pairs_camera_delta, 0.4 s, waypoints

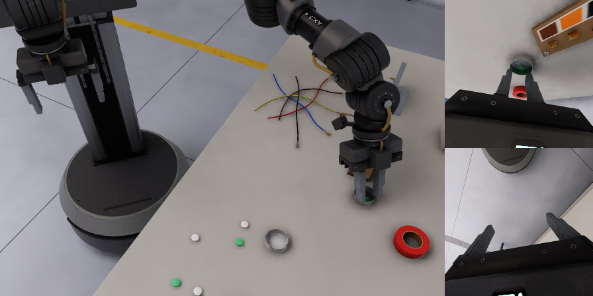R -303 -94 791, 1 66 75, 96 -22 18, 110. L 302 93 822, 13 90 42, 96 -22 18, 28. Camera 716, -1 -66 -75

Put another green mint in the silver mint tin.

R: position x=+0 y=+0 z=+0 | L: position x=-13 y=-10 z=-18
